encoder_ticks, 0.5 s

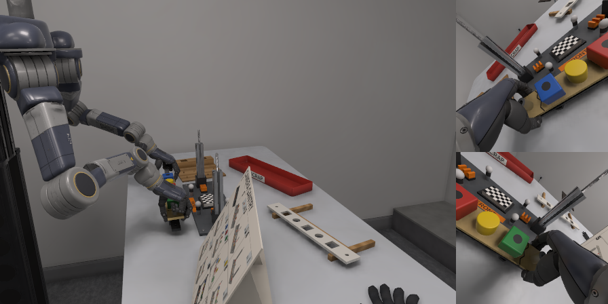R joints 57 35 -119 100 -5 -68 72, 407 -87 809, 0 -1 -100, 100 0 0, 40, tips 15 17 125, 24 73 125, 6 70 125, -10 40 63, -21 40 57. L joints 94 48 -126 103 12 -44 45, 407 261 810, 0 0 -100, -100 0 0, 37, tips 15 -21 124, 23 -74 126, 6 -71 125, -10 -42 58, -22 -41 53. Torso joints 659. Base. Camera 334 -1144 1340, 22 93 -29, 97 -24 -2
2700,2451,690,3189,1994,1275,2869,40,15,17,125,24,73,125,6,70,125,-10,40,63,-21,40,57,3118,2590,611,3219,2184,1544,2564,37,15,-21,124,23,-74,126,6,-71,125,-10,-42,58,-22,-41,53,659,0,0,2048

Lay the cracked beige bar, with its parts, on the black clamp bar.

2707,2438,665,3139,1966,1327,2891,25,16,21,124,23,70,126,6,71,125,-10,40,64,-21,40,57,3127,2559,590,3167,2143,1584,2570,24,16,-24,124,24,-71,125,6,-71,125,-10,-42,59,-21,-41,54,659,0,0,2048
